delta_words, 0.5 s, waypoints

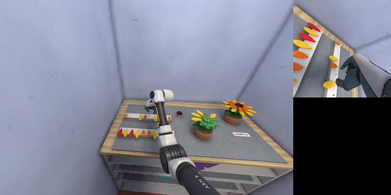R 38 502 566, 12 97 22, -90 1 44, 19, tips 15 23 125, 15 71 126, 6 43 74, -10 40 66, -22 39 59. Base. Head -10 31. Camera 626, 0 55 84, 100 -1 0

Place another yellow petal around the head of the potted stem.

R left 89 down 46 away 26 tipaway 3 ccw 22 tipright 1 open 1t500500500i500500500m500500500r500500500l500500500 B500500500 E500500
